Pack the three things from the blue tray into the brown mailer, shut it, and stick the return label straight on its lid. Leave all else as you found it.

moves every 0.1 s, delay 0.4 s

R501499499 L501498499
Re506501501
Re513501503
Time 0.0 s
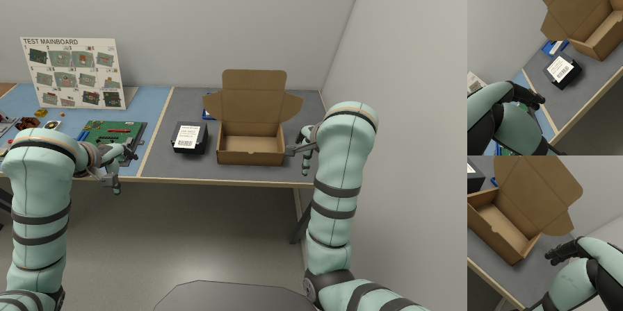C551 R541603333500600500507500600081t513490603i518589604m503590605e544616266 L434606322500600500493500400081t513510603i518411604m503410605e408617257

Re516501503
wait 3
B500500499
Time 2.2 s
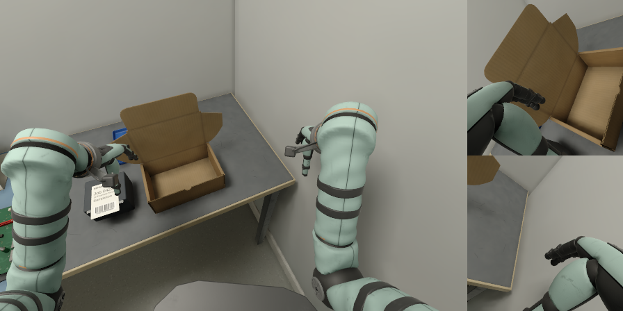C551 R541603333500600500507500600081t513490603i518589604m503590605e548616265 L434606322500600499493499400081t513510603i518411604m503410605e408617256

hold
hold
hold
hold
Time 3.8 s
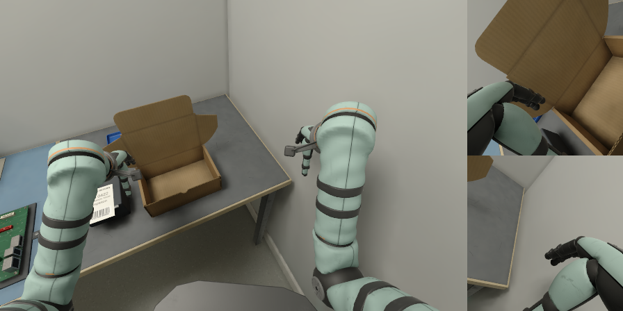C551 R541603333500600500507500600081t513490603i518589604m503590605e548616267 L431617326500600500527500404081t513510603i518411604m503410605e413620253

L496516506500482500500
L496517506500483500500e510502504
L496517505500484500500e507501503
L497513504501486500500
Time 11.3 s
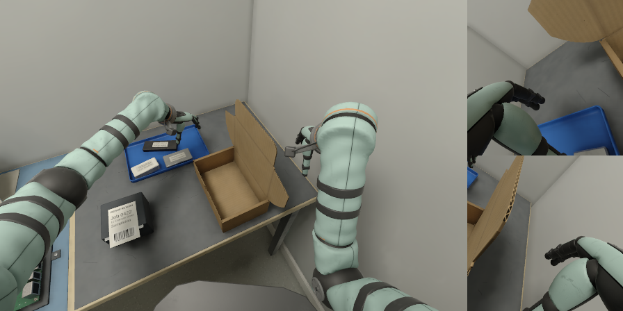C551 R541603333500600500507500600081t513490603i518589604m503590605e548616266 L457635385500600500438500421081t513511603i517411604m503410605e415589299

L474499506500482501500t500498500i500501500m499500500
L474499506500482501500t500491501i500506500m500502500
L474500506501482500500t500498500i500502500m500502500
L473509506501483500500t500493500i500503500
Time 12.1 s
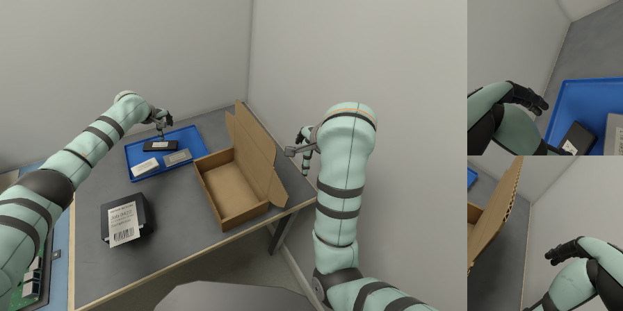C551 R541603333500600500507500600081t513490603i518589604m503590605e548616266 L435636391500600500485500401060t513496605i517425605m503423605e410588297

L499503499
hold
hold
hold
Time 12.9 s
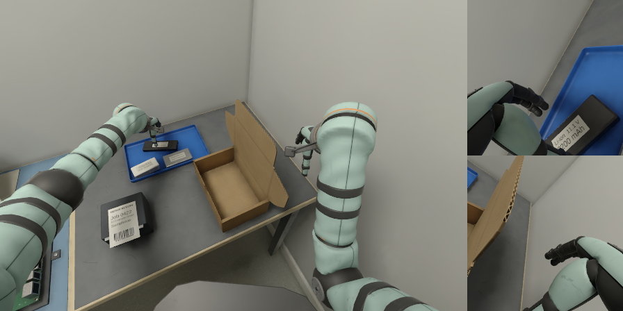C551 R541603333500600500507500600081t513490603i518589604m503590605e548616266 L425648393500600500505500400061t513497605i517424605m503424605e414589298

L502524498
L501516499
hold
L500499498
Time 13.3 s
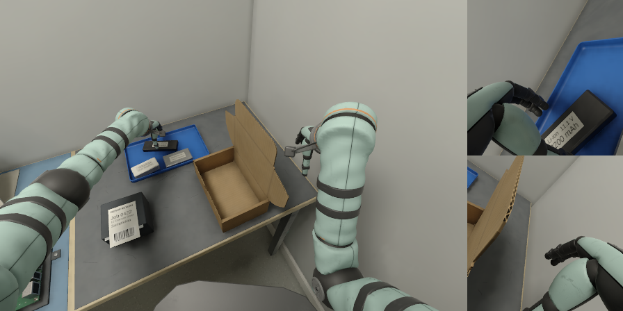C551 R541603333500600500507500600081t513490603i518589604m503590605e548616266 L425654393500600500505500400061t513497605i517424605m503424605e417589299

hold
Lt500496500i500505500m500506500
Lt500490500i500510500m500511500
Lt500489500i500511500m500512500
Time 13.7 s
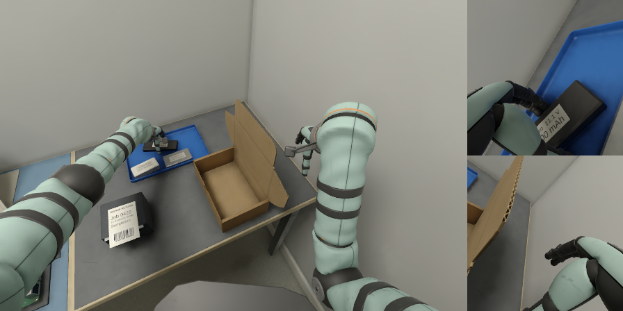C551 R541603333500600500507500600081t513490603i518589604m503590605e548616266 L425660393500600500505500400061t513497605i517424605m503424605e423589301

Lt500490500i501511500m500511500
Lt500501500i501500500m500501500
Lt500490499i500505499m500503499
Lt501477496i499512498m500506498
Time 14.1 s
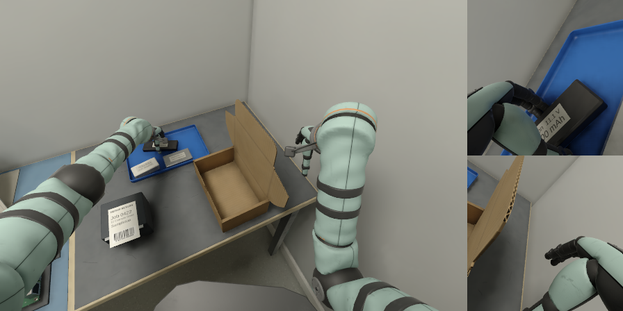C551 R541603333500600500507500600081t513490603i518589604m503590605e548616266 L425660393500600500505500400049t513492605i517430606m503431605e424589302

Lt502469492i499518496m500509497
Lm500510497
Lt503469492i500521495m501513497
hold
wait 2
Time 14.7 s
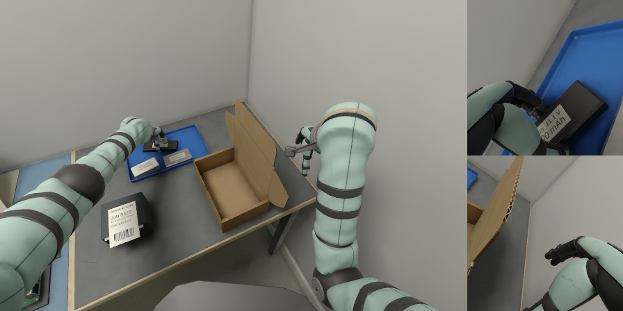C551 R541603333500600500507500600081t513490603i518589604m503590605e548616266 L425660393500600500505500400042t513489605i517434605m503434605e424589302

hold
L501497497
L501496497
L501496497
hold
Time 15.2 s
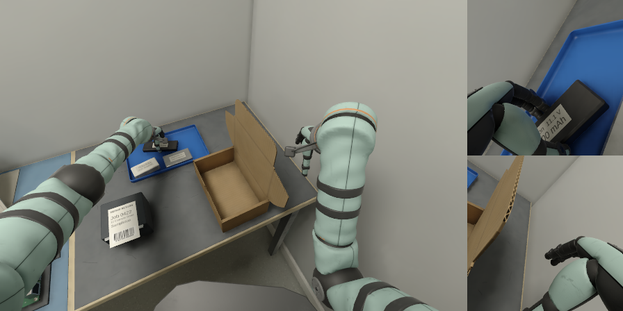C551 R541603333500600500507500600081t513490603i518589604m503590605e548616266 L425660393500600500505500400042t513489605i518434605m504434605e424589302

hold
hold
L501477498
L502457497
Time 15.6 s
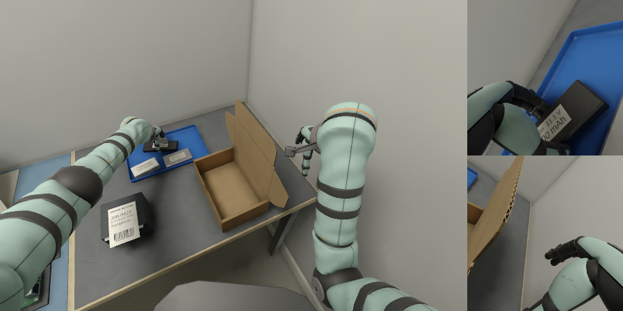C551 R541603333500600500507500600081t513490603i518589604m503590605e548616266 L425660393500600500505500400042t513489605i518435605m504434605e423589301

L507449493500503500500
L514450488500507500500
L525463480500512499500e478498490
L534478474500517499500
L539488472500519500500
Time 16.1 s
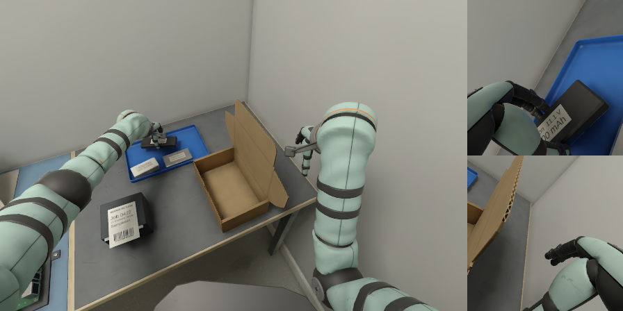C551 R541603333500600500507500600081t513490603i518589604m503590605e548616266 L425651392499600500505500400042t513489605i518435605m504434605e416590298

L539495471500519500500
L539498470499519500500
L539498471499519499500
L538498471499519499500
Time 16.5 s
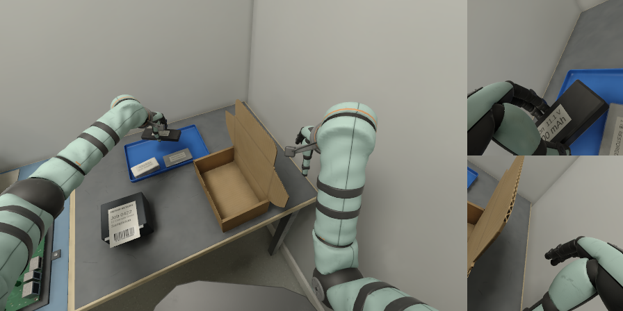C551 R541603333500600500507500600081t513490603i518589604m503590605e548616266 L435636385500600500488500401042t513489605i518435605m504434605e406590293

L539497471500519500500
L539498471500519500500
L539499470499519499500
L539498470499520499500
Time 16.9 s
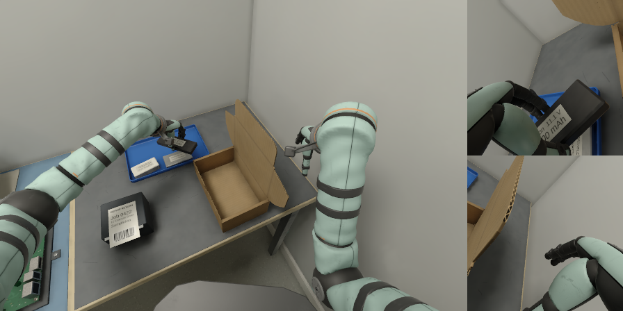C551 R541603333500600500507500600081t513490603i518589604m503590605e548616266 L451635373500600500461500408042t513489605i518435605m504434605e404593289

L539498471500520500500
L539498471500519500500
L538498471500518500500
L534498474500516499500
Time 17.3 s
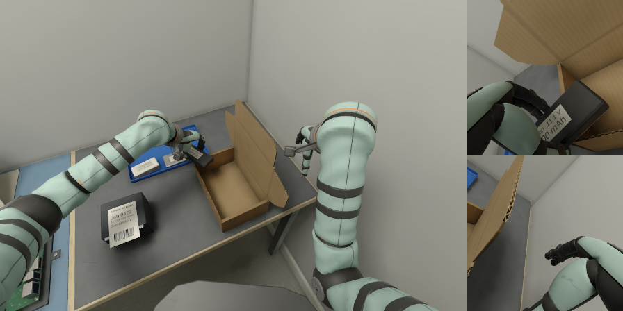C551 R541603333500600500507500600081t513490603i518589604m503590605e548616266 L468635361500600500436500423042t513489605i518435605m504434605e405595288

L528498479499514499500
L516498488499508500500
L505498495500503500500
hold
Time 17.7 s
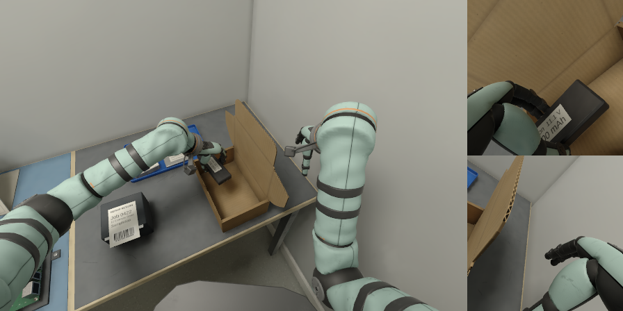C551 R541603333500600500507500600081t513490603i518589604m503590605e548616266 L484636349499600501417500444042t513489605i518435605m504434605e409597290

hold
hold
hold
L500498500
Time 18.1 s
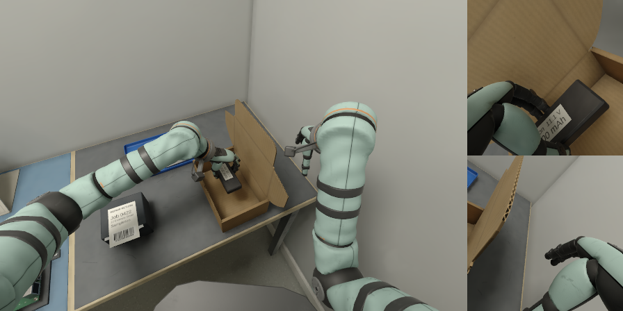C551 R541603333500600500507500600081t513490603i518589604m503590605e548616266 L492636343500600500410500456042t513489605i518435605m504434605e412597291

L500499501
hold
hold
Lt504469491
hold
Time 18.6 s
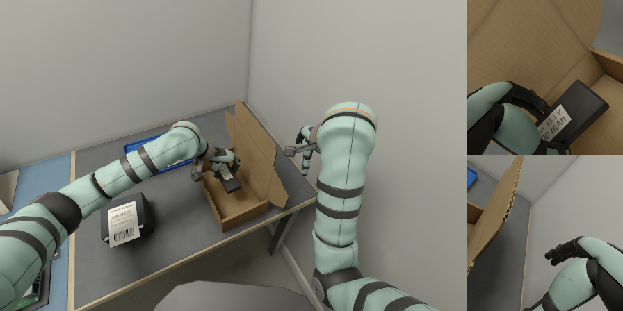C551 R541603333500600500507500600081t513490603i518589604m503590605e548616266 L492636344500600500410500456042t513489605i518435605m504434605e412597291

L502503499
L506511501
L507520502
L504528500
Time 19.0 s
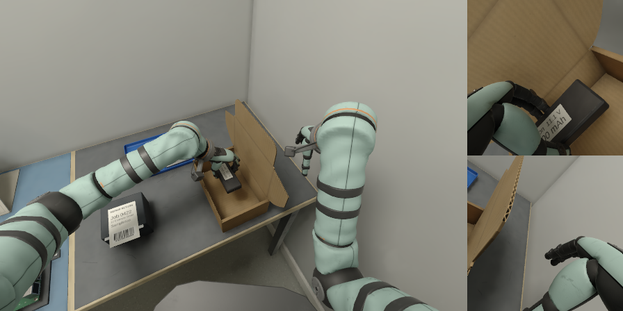C551 R541603333500600500507500600081t513490603i518589604m503590605e548616266 L492636344500600500410500456042t514489605i518435605m504434605e413597291

L501533499t501469492
L501533499
L500529498
L500521498
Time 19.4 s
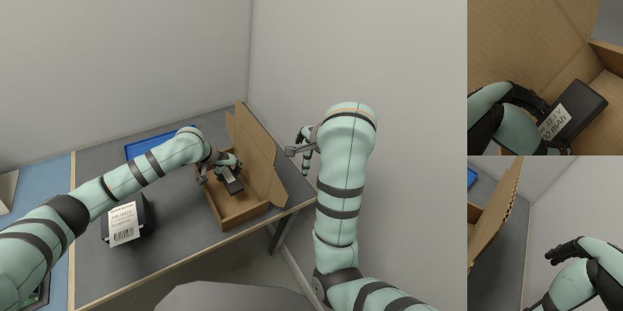C551 R541603333500600500507500600081t513490603i518589604m503590605e548616266 L494643345500600500410500456042t515489605i518434605m504434605e415599290

L500512499t500484498i499510499m500506499
L500504499t501500500i500501500m500501500
Lt500501500i500499500m500499500
Lt500501500i500498500m500498500
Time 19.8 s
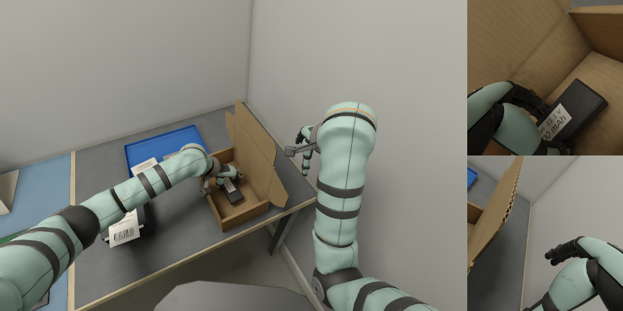C551 R541603333500600500507500600081t513490603i518589604m503590605e548616266 L494657345500600500410500456042t515489605i518435605m504435605e419604287

Lt500501500i500498500m500497500
Lt500502500i500497500m500497500
Lt499507500i500492500m500492500
Lt498506500
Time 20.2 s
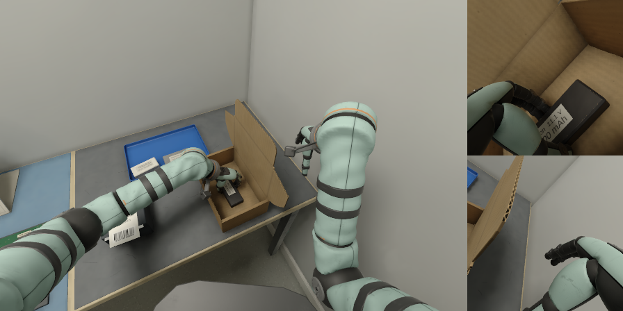C551 R541603333500600500507500600081t513490603i518589604m503590605e548616266 L494660345500600500410500456046t515492605i518433605m504433606e420606286

Lt498503500i500496500
hold
hold
Lt499499500
hold
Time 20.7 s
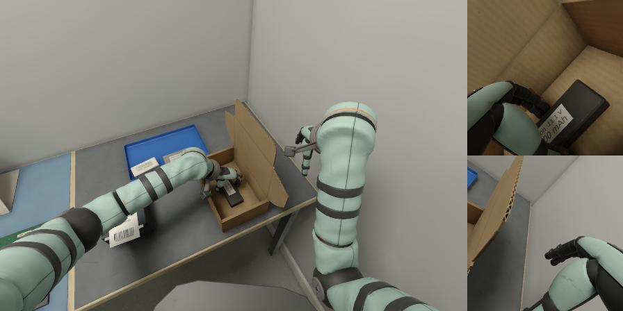C551 R541603333500600500507500600081t513490603i518589604m503590605e548616266 L494660345500600500410500456058t514497605i518426606m504426606e420606286

hold
L500478499
L500457499t500503500i500497500m500497500
L499449500500499500500e490486510
L497450502500496500500
L491466506499490500500
L485484510499485500500
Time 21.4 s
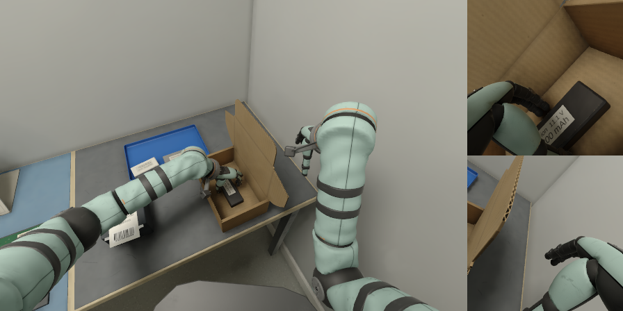C551 R541603333500600500507500600081t513490603i518589604m503590605e548616266 L494656345500600500410500456059t513497605i518425606m504425606e419604287

L482495511500482500500
L481499512501481500500
L482499512500481500500
L482499512500481500500
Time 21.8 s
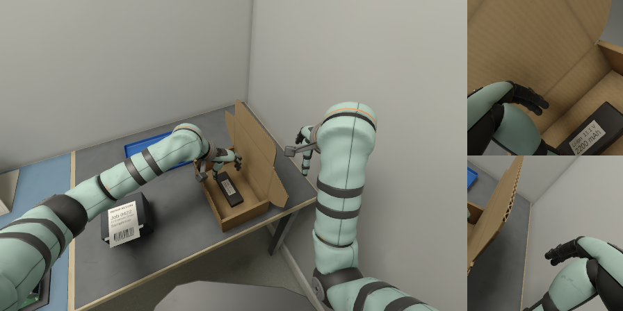C551 R541603333500600500507500600081t513490603i518589604m503590605e548616266 L492637346500600500414500449065t513499605i518422606m504422606e414599291

L482498512501481501500
L482498512500482501500
L482499512500482500500
L482499512501481500500
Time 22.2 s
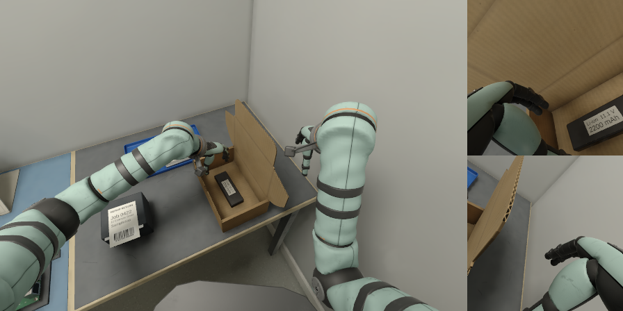C551 R541603333500600500507500600081t513490603i518589604m503590605e548616266 L483636352500600500432500427065t513500605i518422606m504422606e411599288

L482499511500481501500
L482498511500482501500
L482498512501482500500
L482498512501481500500
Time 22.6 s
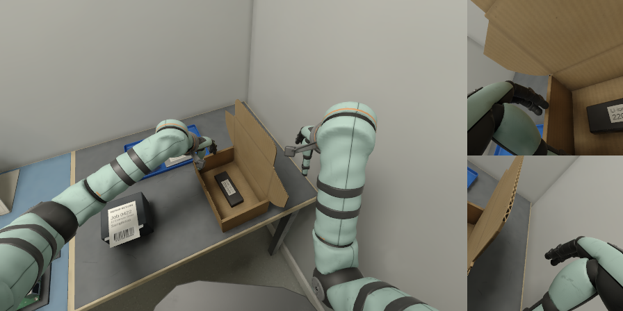C551 R541603333500600500507500600081t513490603i518589604m503590605e548616266 L475636358500600500455500411065t513500605i518422606m504422606e410600287

L482498512500481501500
L482498512500482501500
L482498512500482500500
L483498511501481500500
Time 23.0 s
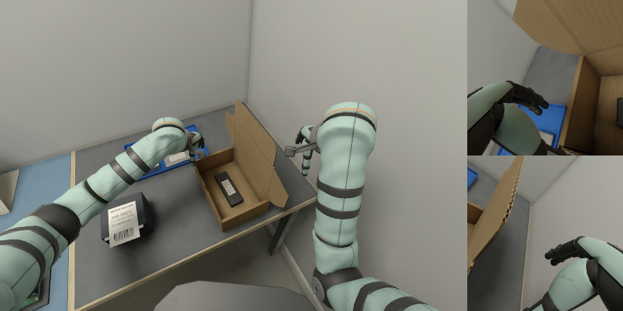C551 R541603333500600500507500600081t513490603i518589604m503590605e548616266 L467636363500600500482500402065t513500605i518422606m504422606e411601287

L482499511501481501500
L481500512500482501500
L480508514500484500500
L479517515501486500500
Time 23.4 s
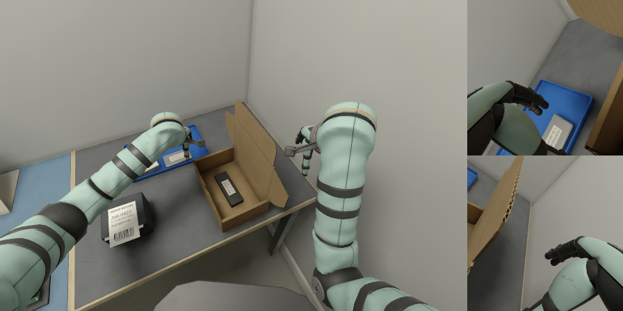C551 R541603333500600500507500600081t513490603i518589604m503590605e548616266 L458636369500600499511499401065t513500605i518422606m504422606e414602288

L482523512501491501500
L486524508
L492514504
L498503500
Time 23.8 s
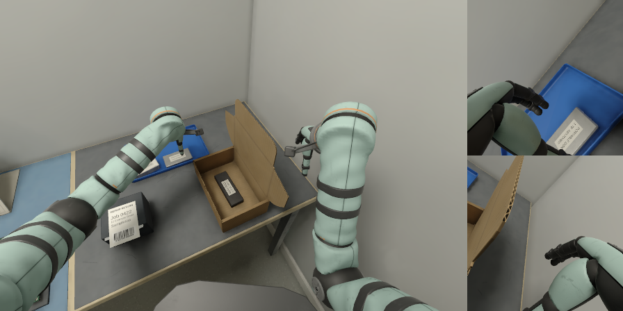C551 R541603333500600500507500600081t513490603i518589604m503590605e548616266 L450638375500600499538499407065t513500605i518422606m504422606e418601290

hold
hold
hold
hold
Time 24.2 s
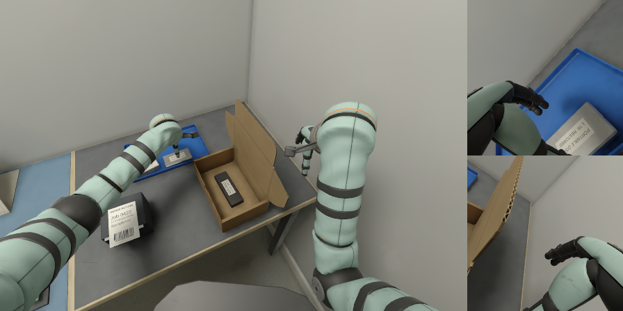C551 R541603333500600500507500600081t513490603i518589604m503590605e548616266 L443648379500600500545500411065t513500605i518422606m504422606e420601291

L499512501t500503500i499497500m500497500
L499524503
L499523502
L500516500i500499500
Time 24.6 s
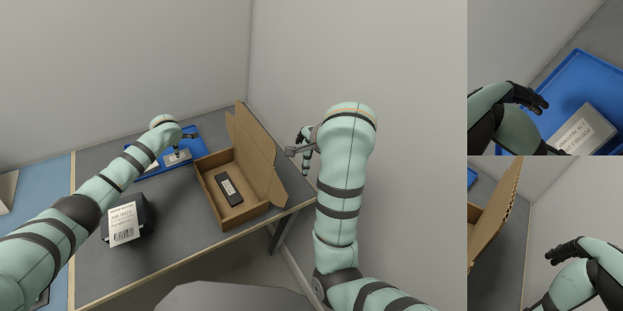C551 R541603333500600500507500600081t513490603i518589604m503590605e548616266 L443648379500600500545500411065t513500605i518422606m504422606e420601291

L500507499
L499503500
L498503503500500500500t501499500
L496502506t501498500
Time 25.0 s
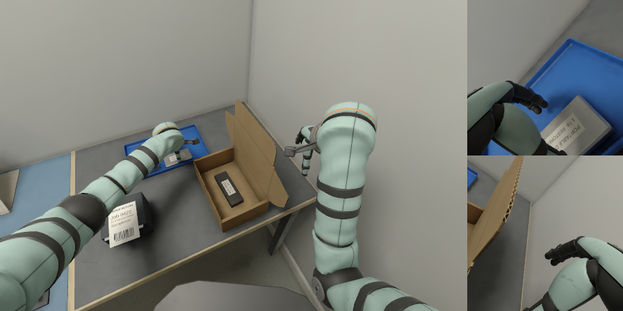C551 R541603333500600500507500600081t513490603i518589604m503590605e548616266 L443657380500600500545500411071t512503605i517419606m504419606e422601292

L495501508
L496498508
L498494503t501497501
L500491500t501497501
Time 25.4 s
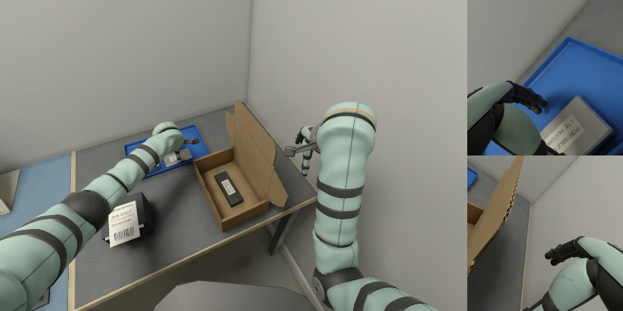C551 R541603333500600500507500600081t513490603i518589604m503590605e548616267 L442658382501600499545499411075t512506604i518419606m504419606e423600294

L500492499
Lt499500500
Lt499501500
hold
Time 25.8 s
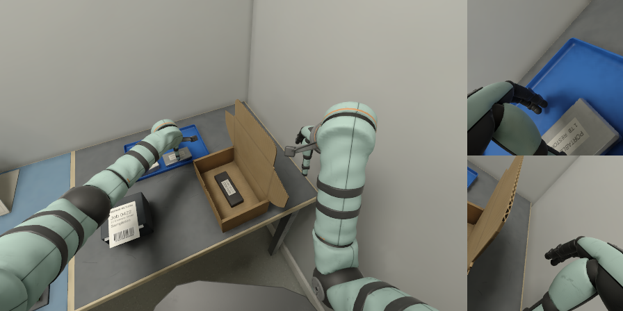C551 R541603333500600500507500600081t513490603i518589604m503590605e548616266 L441657384500600499545499411071t513503605i518419606m504419606e425598295

L501498497t500499500i500502500m500502500
L505499491t500497500m500500499
L507501485t500487501i500508501m500504500
L506505489500501500500t500499500i500501500m500502500e497504495
L502509495t500492500i500506500m500504500
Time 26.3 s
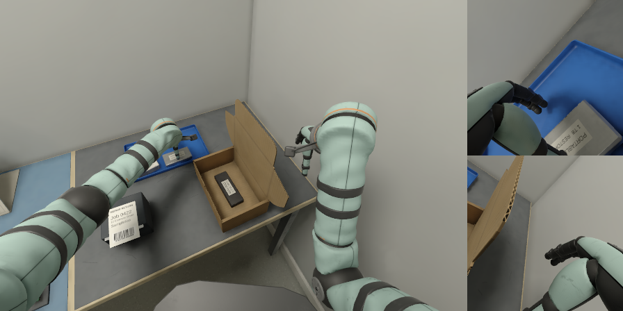C551 R541603333500600500507500600081t513490603i518589604m503590605e548616266 L441656384500600500545500411071t512503605i518419606m504419606e424598295

L501507499t500505499i500498499m499500500
Lt500496500i500502500m500502500
Lt500505499i500496500m500499500
Lt500501500i500502500m500503500
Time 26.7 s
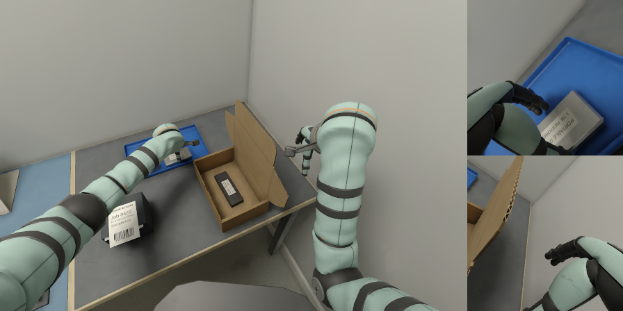C551 R541603333500600500507500600081t513490603i518589604m503590605e548616266 L443658381500600500544500410061t513496605i517424606m504422605e422601292

Lt500495500i500508500m500508500
Lt500489500i500510500m500512500
L500498499i500501500m500505500
Lt500496500i500501500m500500499
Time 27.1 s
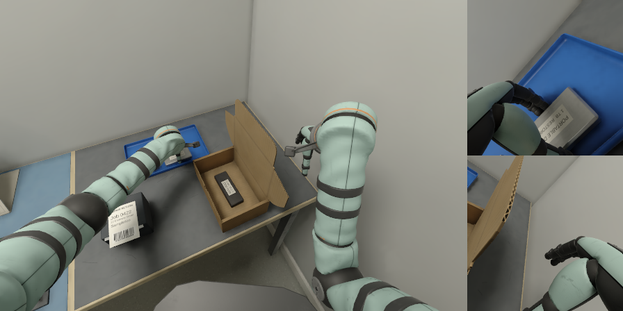C551 R541603333500600500507500600081t513490603i518589604m503590605e548616266 L443660381500600500544500410061t512497605i517423606m504423605e423601292

Lt501484499i500509499m500504499
Lt502474496i500518498m500510498
Lt502471495i500520497m500511498
Lt502470494i499521497m500513498
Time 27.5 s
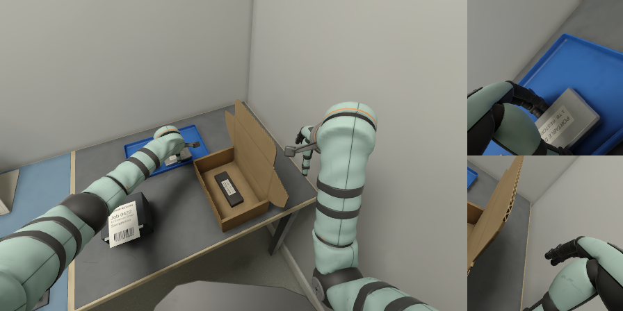C551 R541603333500600500507500600081t513490603i518589604m503590605e548616266 L443660381500600500544500410055t513495605i518427606m504428606e423601292

hold
hold
Lt501470494
hold
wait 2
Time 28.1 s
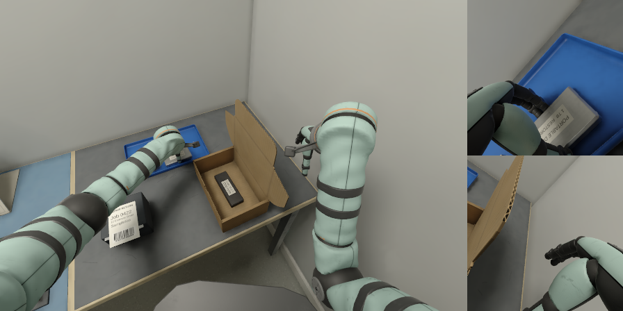C551 R541603333500600500507500600081t513490603i518589604m503590605e548616266 L443660381500600500544500410052t513493605i517429605m503429605e423601292

L501478499
L501458498
L504449495500503500500
L508450493500507500500e487493501
L514464489500512500500
L518479485500517501500
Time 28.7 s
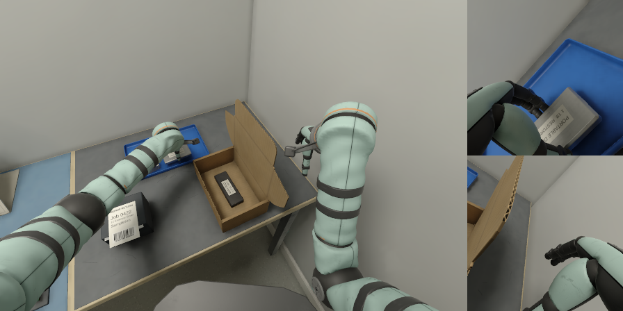C551 R541603333500600500507500600081t513490603i518589604m503590605e548616266 L443654380500600500544500410052t513493605i517429605m503429605e422601292

L520490484499518500500
L520496484499518500500
L520499484500519500500
L520499484500519500500
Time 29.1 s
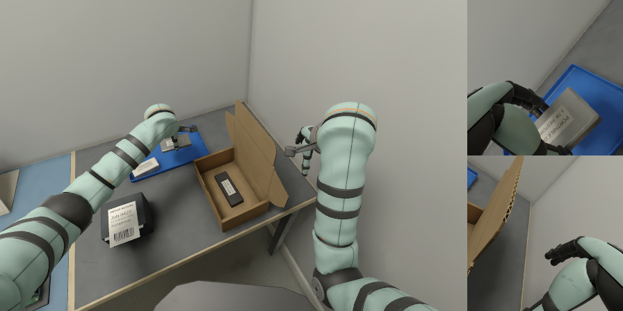C551 R541603333500600500507500600081t513490603i518589604m503590605e548616266 L447637377500600500531500405052t513493605i517429605m503429605e416599291

L521499484500518500500
L521499484500518500500
L520498484500518499500
L520498484499518499500
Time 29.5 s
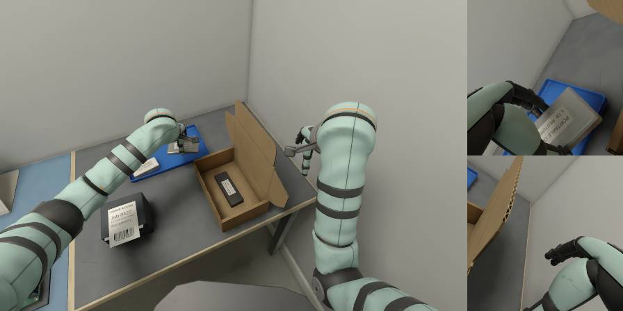C551 R541603333500600500507500600081t513490603i518589604m503590605e548616266 L456636371500600500503500400052t513493605i517429605m503429605e412600288

L520498485499519500500
L520498485500519500500
L520498484500518500500
L520498484500518500500t500470494i500520497
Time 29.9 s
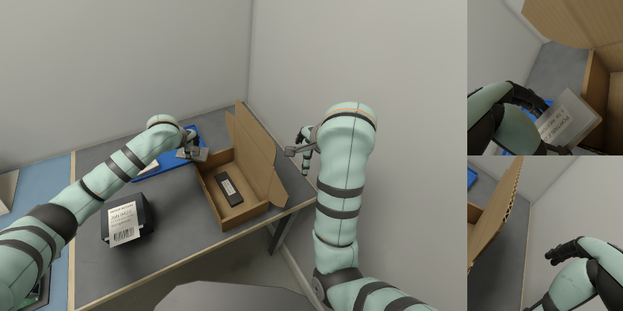C551 R541603333500600500507500600081t513490603i518589604m503590605e548616266 L465636364500600500476500403052t513493605i517429605m503429605e410601286

L520498484500518499500
L520498484500518499500
L520499484500518500500
L520499485499518500500
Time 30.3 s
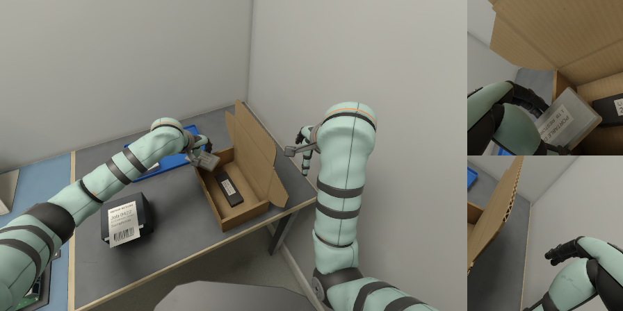C551 R541603333500600500507500600081t513490603i518589604m503590605e548616266 L474636358499600500449500414052t513493605i517429605m503429605e409600287

L520498485499518500500
L519498485500518500500
L517498486500516500500
L515498488500513500500
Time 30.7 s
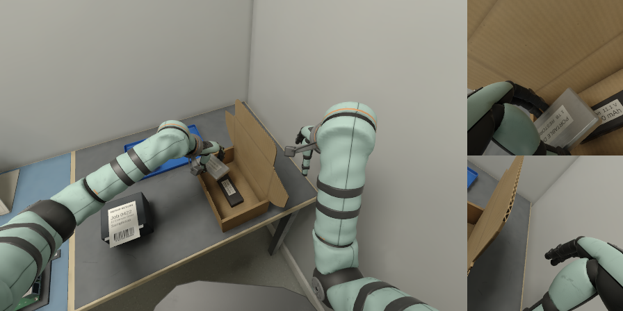C551 R541603333500600500507500600081t513490603i518589604m503590605e548616266 L483636351500600500427500431052t511494604i517429605m503429605e410599288

L509498493500507500500
hold
Lt503469494
L500498499500500499500
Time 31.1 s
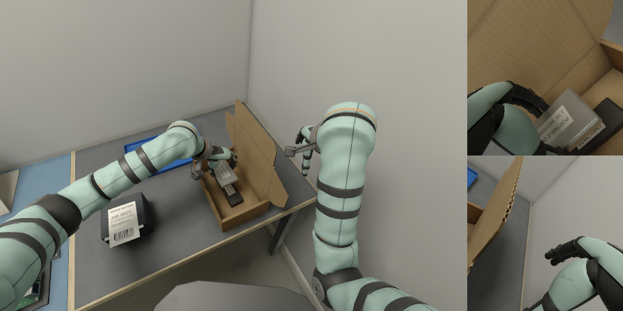C551 R541603333500600500507500600081t513490603i518589604m503590605e548616266 L490636345499600500412500452052t511494604i517429605m503429605e412598290

hold
hold
L504510500
L507523501
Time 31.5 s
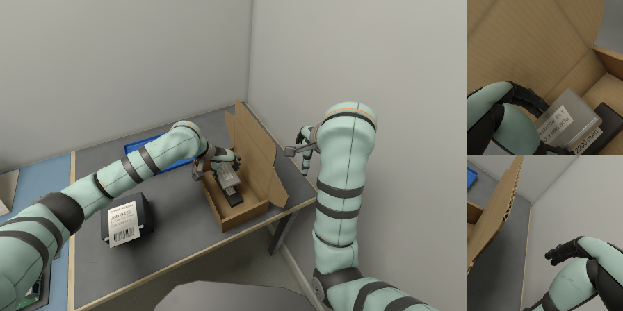C551 R541603333500600500507500600081t513490603i518589604m503590605e548616266 L492636344500600500411500455052t511494605i517429605m503429605e413598291

L505532500
L502536499
L500532499
L500522499t502477497i500515498m500509498
